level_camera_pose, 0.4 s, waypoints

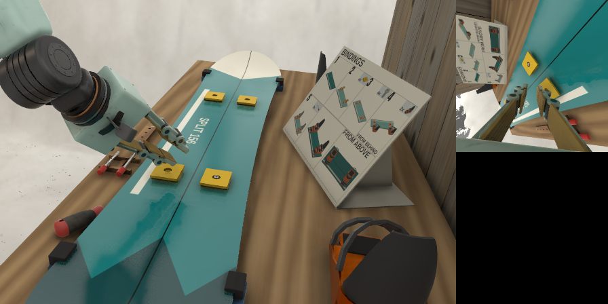R -91 410 794, 50 64 58, -67 72 -21, 28. Base. Camera 483, 3 46 89, 100 -7 0
R477602449550564558433572479028 B500500500

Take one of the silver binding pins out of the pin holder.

R471603450539577550459563434028
